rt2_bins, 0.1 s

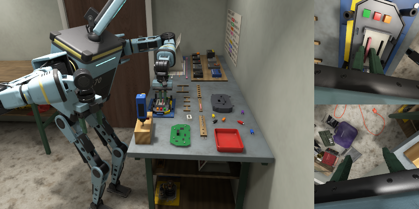R 352 -376 144, 1 0 -100, 17 99 0, 70. L 435 129 53, -2 -1 -100, -94 -34 2, 13. Base. Camera 987 -999 650, -42 79 -44, 89 44 -4

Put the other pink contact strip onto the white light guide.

0 128 128 128 128 128 128 93 128 128 134 128 128 128 212 128 128 128
